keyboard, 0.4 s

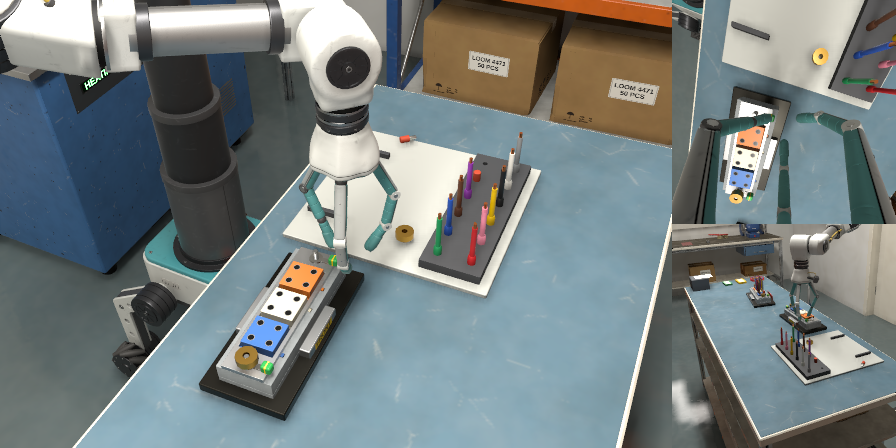R -15 668 687, 0 100 0, 78 0 -62, 43, tips 0 -28 199, 24 14 200, -24 14 199. Base. Camera 754, -3 67 74, 100 5 0

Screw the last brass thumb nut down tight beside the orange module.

> d57 f22 w69 q1
